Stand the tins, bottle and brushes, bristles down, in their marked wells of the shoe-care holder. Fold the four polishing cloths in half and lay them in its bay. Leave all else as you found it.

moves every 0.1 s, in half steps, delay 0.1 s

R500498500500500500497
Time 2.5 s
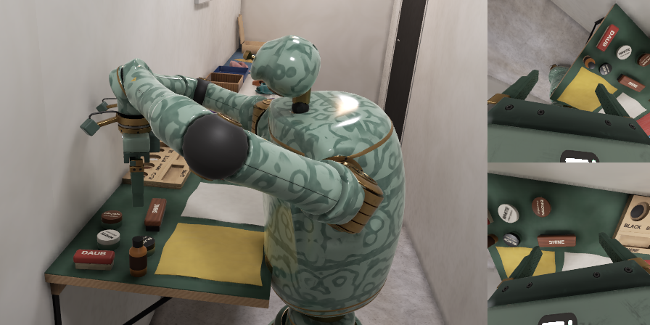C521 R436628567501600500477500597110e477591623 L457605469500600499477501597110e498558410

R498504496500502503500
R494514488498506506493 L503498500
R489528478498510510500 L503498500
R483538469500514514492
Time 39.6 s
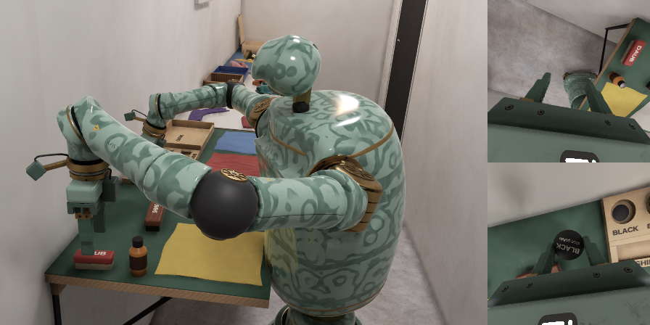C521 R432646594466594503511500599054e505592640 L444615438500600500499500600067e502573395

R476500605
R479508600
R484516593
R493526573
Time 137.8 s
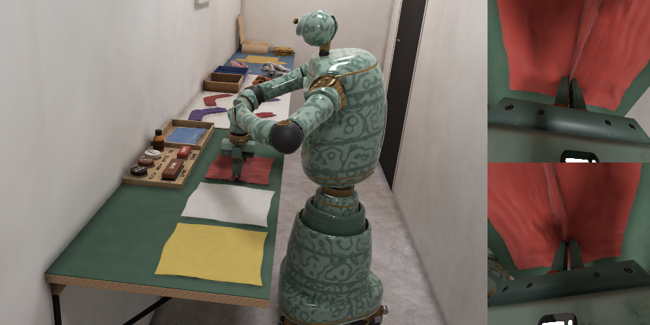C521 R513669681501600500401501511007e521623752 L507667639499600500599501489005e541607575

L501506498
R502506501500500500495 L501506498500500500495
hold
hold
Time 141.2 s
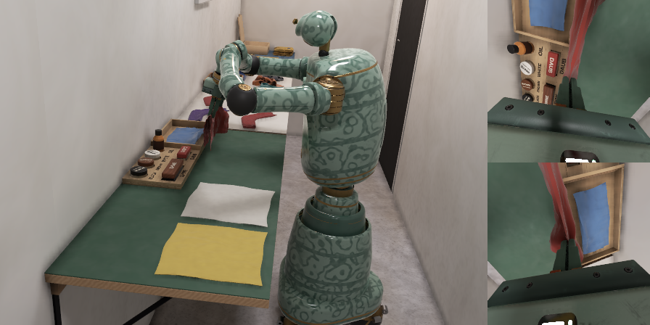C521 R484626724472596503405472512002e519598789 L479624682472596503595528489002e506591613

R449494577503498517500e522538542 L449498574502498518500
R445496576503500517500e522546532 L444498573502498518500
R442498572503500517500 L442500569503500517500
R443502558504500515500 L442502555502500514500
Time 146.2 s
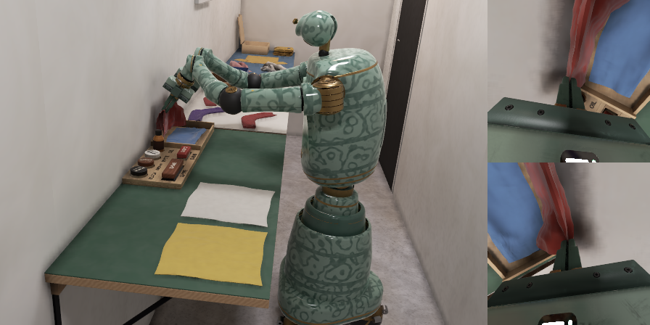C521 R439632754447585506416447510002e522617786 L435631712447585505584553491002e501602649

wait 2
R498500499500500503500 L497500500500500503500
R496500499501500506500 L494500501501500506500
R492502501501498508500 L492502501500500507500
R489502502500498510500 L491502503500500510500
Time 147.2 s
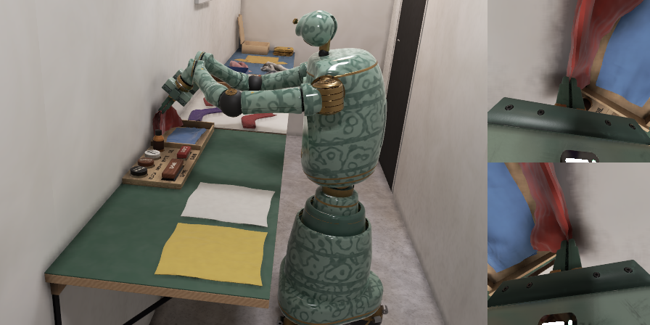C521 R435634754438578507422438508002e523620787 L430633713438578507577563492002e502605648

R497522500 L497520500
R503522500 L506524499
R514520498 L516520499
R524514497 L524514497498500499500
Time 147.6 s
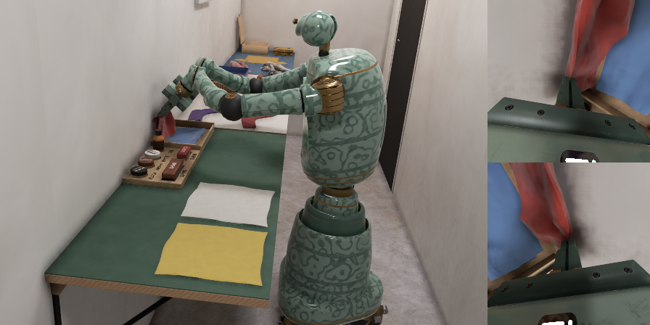C521 R435639754436577507424436508002e525623789 L431638713436577507576564492002e502608647

R529508496500500497500 L529508496500500497500
R531508497 L531506497500500497500
R529506496 L529506496500500497500
R531506497500500497500 L529506496500500497500
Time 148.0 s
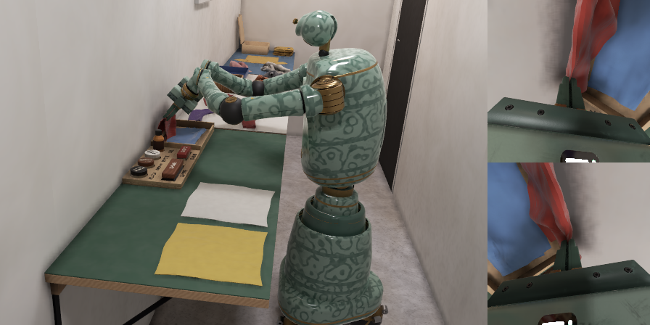C521 R441641753437577506423436508002e528626791 L437640712437578507577563492002e502610644

R528504498 L529506496500500497500
R524504497501500498500 L527504497
R519504497501500498500 L518504498
R514502498 L514502500
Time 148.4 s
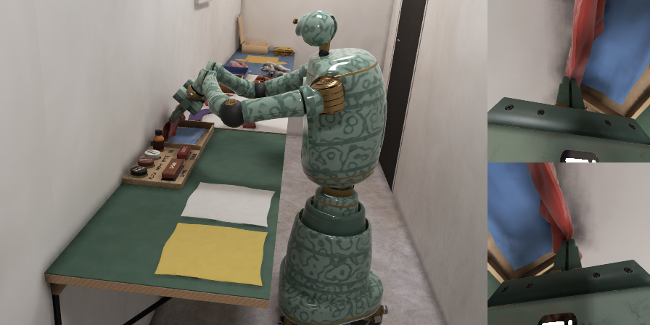C521 R447642753438578506422438508002e530628793 L442641712438578506578562492002e503611641

R507500500 L508500499500500497500
hold
L500498500500500500500
hold
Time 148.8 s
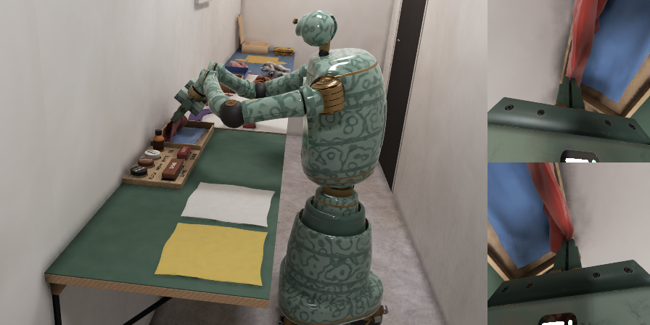C521 R447643753438578506422438508002e530628793 L443641711439579506579561492002e503612641

hold
hold
hold
hold
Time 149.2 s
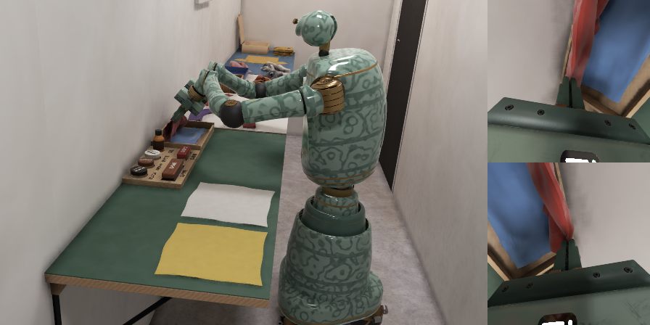C521 R447643753438578506422438508002e530628793 L443641712439579506578561492002e503612641

R506502499498500499500 L506502499
R511508498500500497500 L511508498
R516516499 L517516497500500497500
R521520498500500497500 L519520497
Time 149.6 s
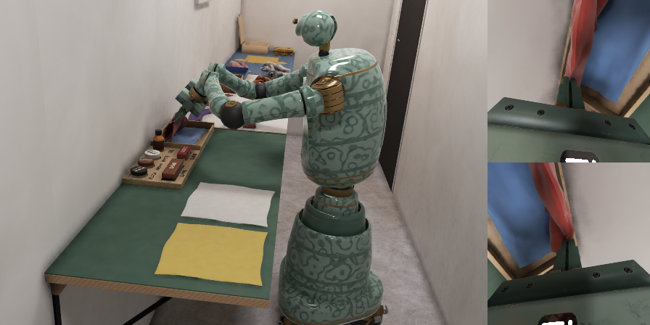C521 R449644752439579506421439508002e531629794 L445643711439579506579561492002e503613641

R524524497499500494500 L524524497501500496500
R527524497499500494500 L527526497501500496500
R527526497501500496500 L528526498499500494500
R527526497501502496500 L528526498
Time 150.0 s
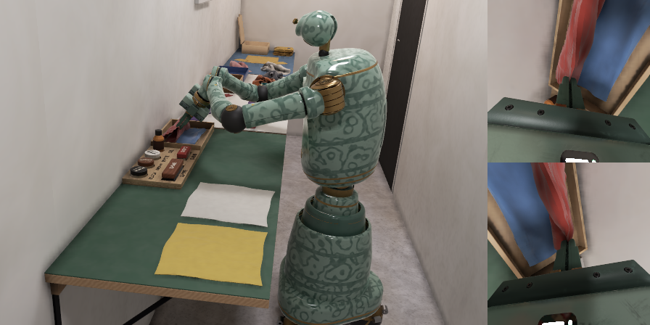C521 R454650752442581506419442509002e534632795 L450648711442581506581558492002e504616639

R526524498499502494500 L528526498500500497500
R528524498499500494500 L527526497499500494500
R528522498 L527526497499500494500
R527522497501500496500 L527526497499500494500
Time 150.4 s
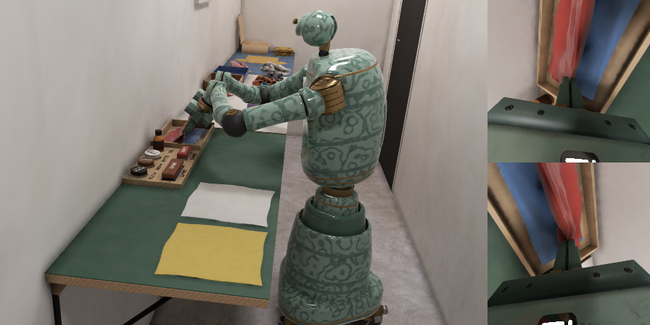C521 R460655751445583506417444509002e537635797 L455654710444583506583556491002e505619637

R524520497499500494500 L527524497
R522516496 L524522497501500496500
R518514498500500497500 L518518498
R513510499 L513512499500500497500
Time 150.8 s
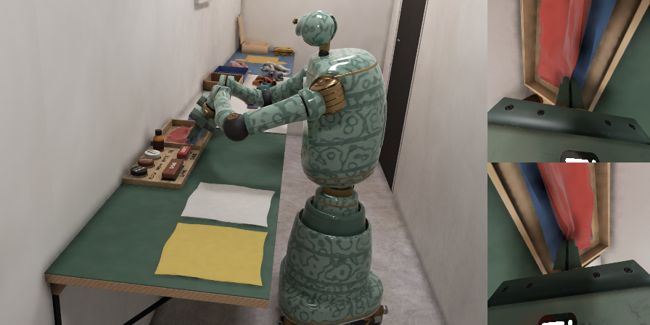C521 R464659751447585506416447509002e539637798 L460659710447584506584554491002e506622636

R508504499
L503500500
hold
hold
R500500500500500500515 L501498498500500500515
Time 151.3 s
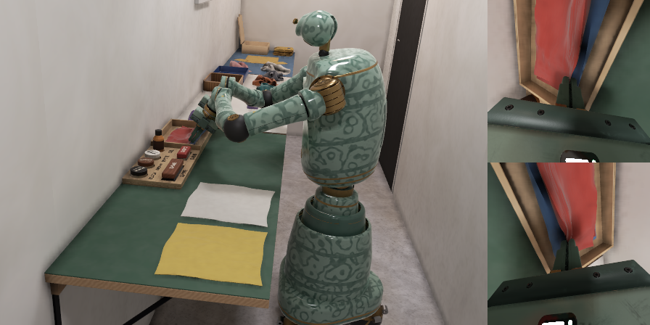C521 R465660751447585506416447509002e539637798 L461660710447585506584553491002e506622636

hold
hold
R501498498 L502500501
hold
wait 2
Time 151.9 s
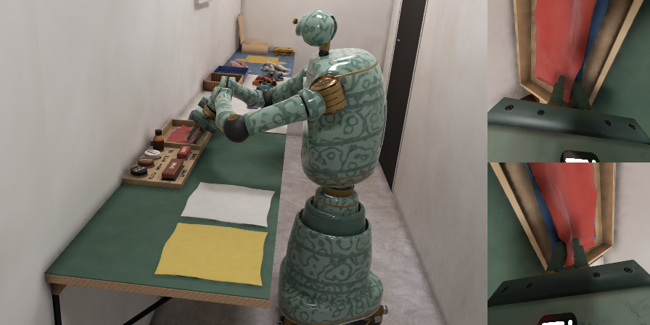C521 R465660751447585506416447509017e539637798 L461660710447585506584553491017e506622636

R504494501 L503492500
R506488502 L506484499
R509482501 L509476497
R512478501 L511472495
R514470498501500498500 L515466493
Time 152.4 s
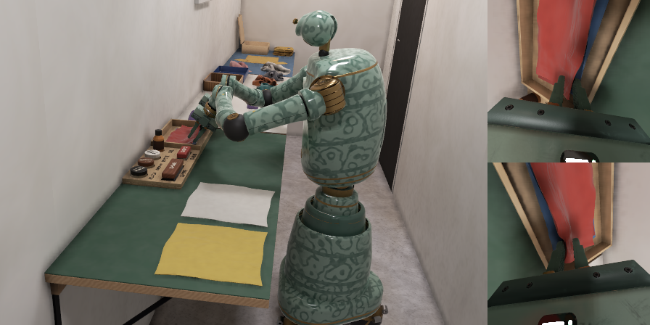C521 R467657751447585506416447509017e539636799 L462657709447585506584553491017e506620635

R519464494501500496511 L520458489500500497511
R530456482500500490500 L529452479497500491500
R540450467497500483507 L539448469497500483506
R548458448497500481500 L547456450498500479500
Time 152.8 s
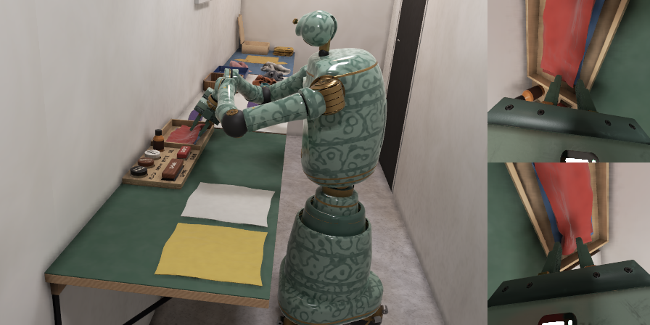C521 R471649748451587505413451510035e534631798 L467648706451587505586549490034e504614632

R553474435498500479500 L550474435498500479503
R555496424498502479500 L552496422497500481500
R556510417498502479505 L551512416497502481500
R555520411497502481500 L551520413497502481500
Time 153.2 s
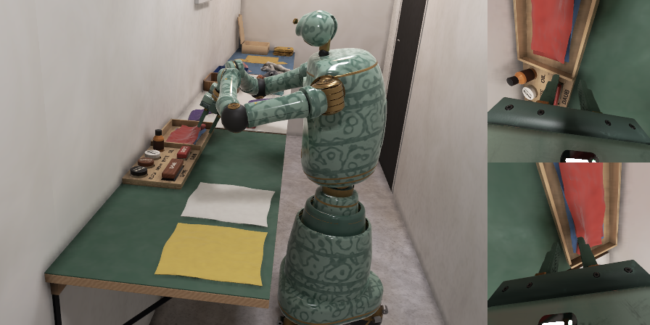C521 R482645734464593504407464511040e526621792 L477644692463593504592537489037e506609617

R555522411498502482500 L552522412497502481505
R553522413498502482500 L552522412497502481500
R553520413497500481505 L549522412497500481503
R555520414495500482500e484500433 L549522412498500482500
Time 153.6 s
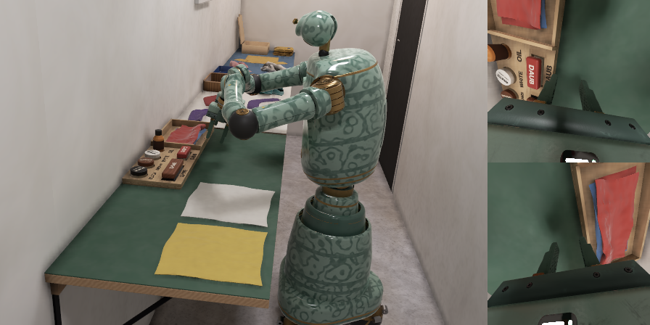C521 R493650716477597503404477513045e520616780 L488648674475597503596525487045e514609600

R553520413497502483503e488506426 L550522411498502482500
R555520411497502483500e492506424 L552522412497502481500
R552520415495502482500e497506427 L549520415495502482504
R549518422497502483500e502510431 L546520420497502483500
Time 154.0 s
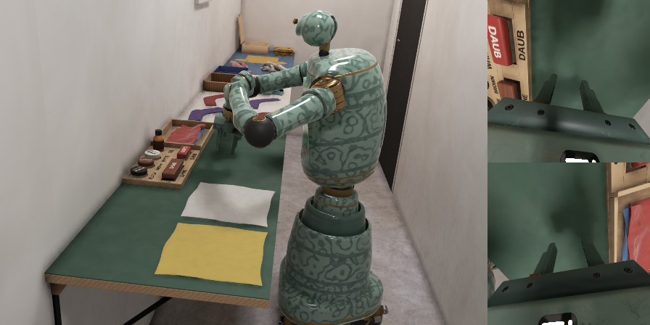C521 R505654697490599502402490515048e518617764 L498653655488599501598512486049e528609584

R544514430498500486503 L540518428498502486500
R533512445498500489500 L532512444498500489500
R525510461497500491500 L525508461499500492500
R514504480 L513504482
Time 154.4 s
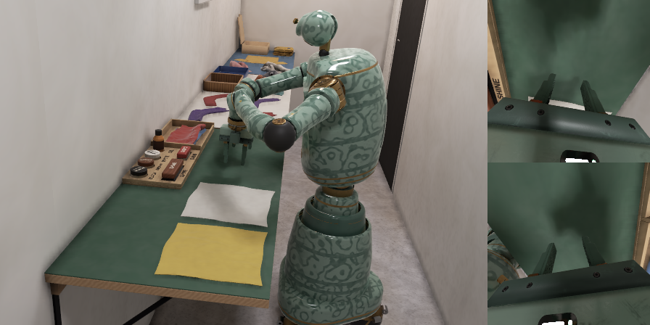C521 R513658683500600501401500515051e519619753 L506656641497600500599503485049e539606575

hold
hold
L500498500
hold
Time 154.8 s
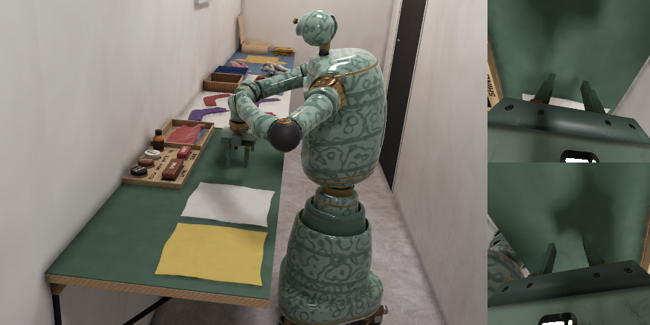C521 R514658682501600500401501515051e519619752 L507657640498600500599502485049e540606575

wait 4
B500502500
B500508500
R500500500 B500516500
B500525500
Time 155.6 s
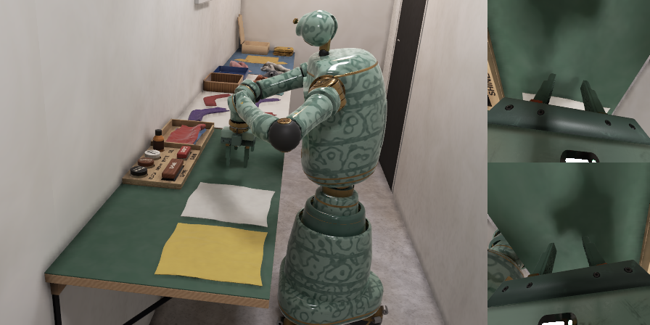C521 R514658680501600499401501515051e519619749 L506657638498600500599502485049e539606572

B500533501
B500540501
B500546500
B500550500
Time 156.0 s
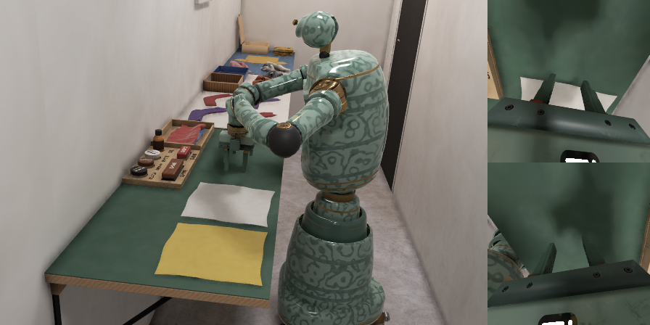C521 R512658665501600499401501515051e517619733 L505657623498600500599502485049e538606555

B499554500
B499555501
B500556501
B500554501
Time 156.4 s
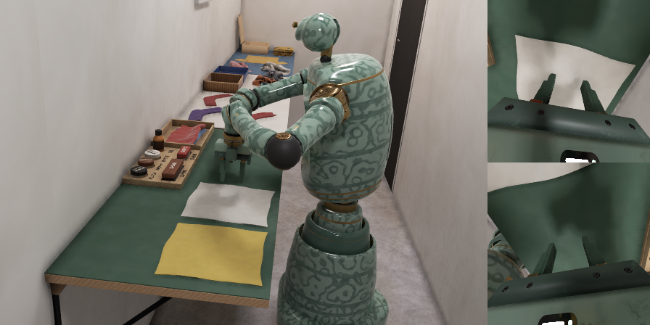C521 R510658642501600500401501515051e515619709 L503657600498600500599502485049e536606532

B500552500
B500547500
B500542501
B500536501
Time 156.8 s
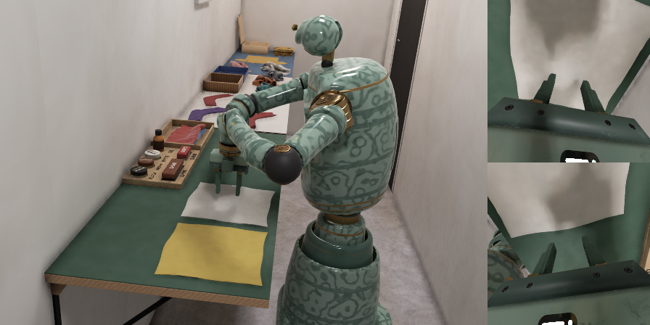C521 R507658621501600500401501515051e512619689 L500657579498600500599502485049e533606512

B500529500
B500520500
B500511500
hold
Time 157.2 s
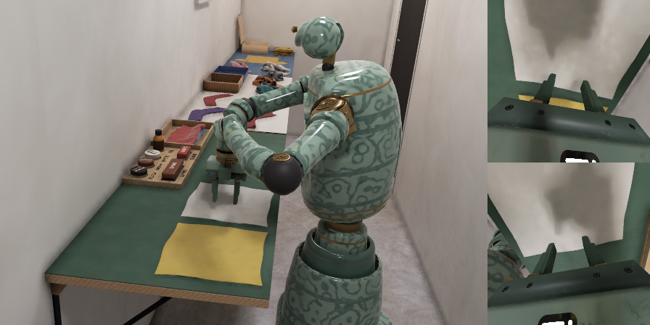C521 R506658610501600500401501515051e511619680 L499657567498600500599502485049e533606503

hold
hold
hold
hold
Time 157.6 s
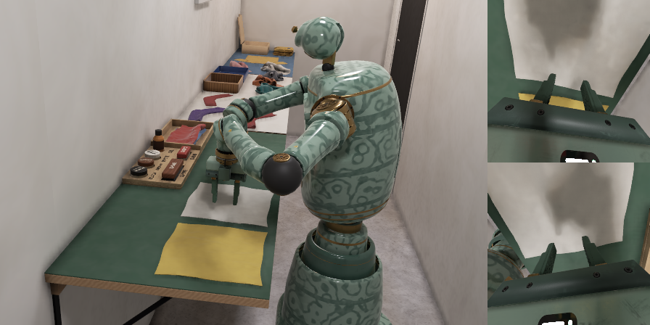C521 R506658610501600500401501515051e511619680 L499657568498600500599502485049e532606503

R500508500 L500508500
R500518500 L500518500
R499530502 L500528500
R499534502 L499534502501500498500
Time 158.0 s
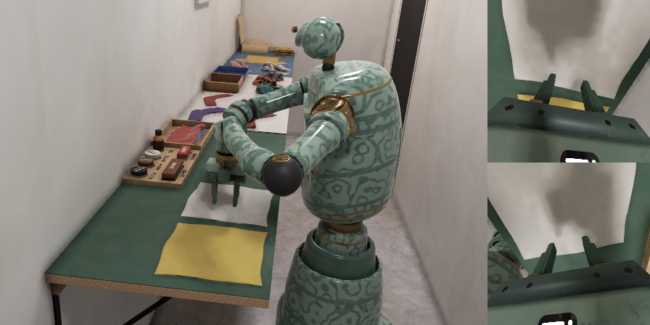C521 R506661609501600500401501515051e512622680 L499659567498600500599502485049e533608503

R499530502 L499530502
R500524500 L502524501
R501516498 L503516500
R501510498 L502510501
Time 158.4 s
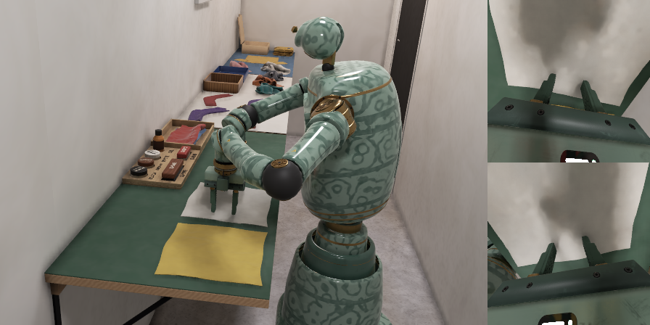C521 R506667610501600500401501515051e514626680 L499666568499600500599501485049e533610503

R500504500
L500500500
hold
hold
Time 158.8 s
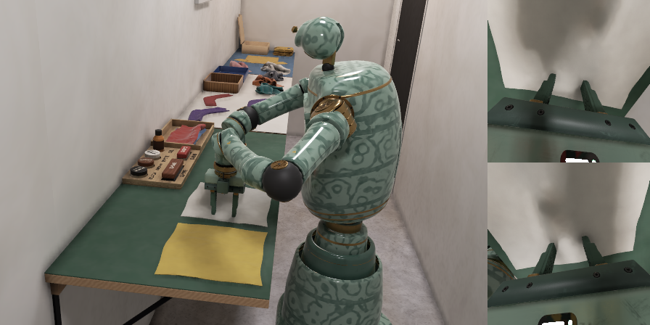C521 R506668610501600500401501515051e514627680 L499667568499600500599501485049e533610503

hold
R502504501 L500502500
R502506501 L500506500
R500506500 L502508501
R500506500 L502508501
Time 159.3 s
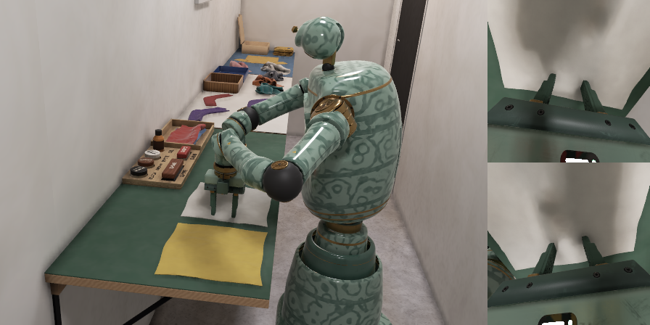C521 R506669610501600500401501515051e515627680 L498667568499600500599501485049e533611503

hold
hold
L502506501
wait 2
R500506500500500500492 L502506501500500500494
hold
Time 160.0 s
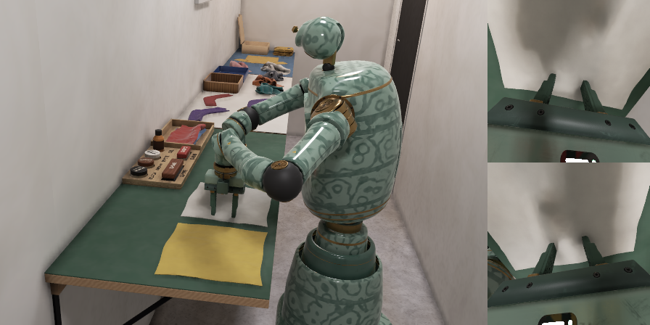C521 R506669610501600500401501515051e515627680 L498667568499600500599501485048e533611503

hold
R500506500
R500506500500500500493 L500506500500500500493
hold
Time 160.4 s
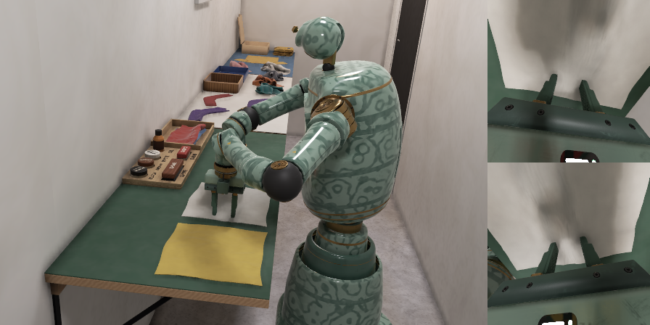C521 R506669610500600500401500515037e515627680 L499667568499600500599501485038e533611503

L500504500
hold
R500506500500500500493 L500506500503500500493
hold
L500506500500500500500
